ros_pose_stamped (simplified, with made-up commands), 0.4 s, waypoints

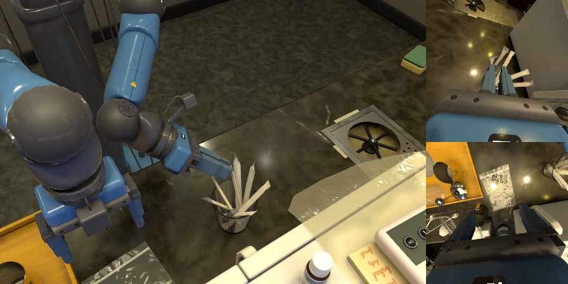R 627 -116 269, 0 0 -100, 0 100 0, 94. L 545 137 148, 45 68 -57, 89 -32 32, 13. Camera 930 -113 768, -56 33 -76, 51 86 0
right_pose: {position: {x: 0.6274, y: -0.1163, z: 0.2688}, orientation: {x: 0.000, y: -1.000, z: 0.000, w: 0.000}}
right_gripper: {position: 0.0940}
left_pose: {position: {x: 0.5447, y: 0.1365, z: 0.1483}, orientation: {x: -0.683, y: -0.566, z: -0.442, w: 0.134}}
left_gripper: {position: 0.0132}

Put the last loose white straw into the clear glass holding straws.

right_pose: {position: {x: 0.6277, y: -0.1160, z: 0.2691}, orientation: {x: 0.000, y: -1.000, z: 0.000, w: 0.000}}
left_pose: {position: {x: 0.5447, y: 0.1364, z: 0.1489}, orientation: {x: -0.686, y: -0.563, z: -0.442, w: 0.131}}
left_gripper: {position: 0.0262}
